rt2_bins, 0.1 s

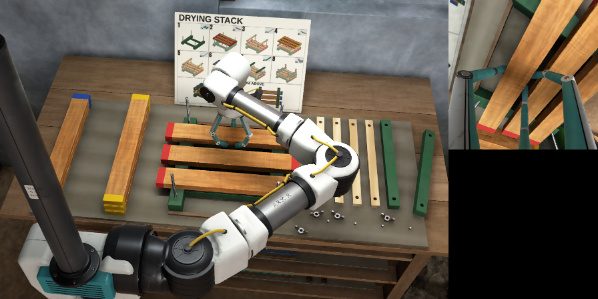R 582 -238 73, 0 0 -100, -100 0 0, 47, tips 0 -47 199, 17 14 197, -16 14 197. Base. Camera -348 -327 1302, 59 7 -81, 10 -99 -1

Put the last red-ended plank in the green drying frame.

0 128 128 126 128 128 128 207 128 128 128 128 128 128 128 128 128 128 128 128
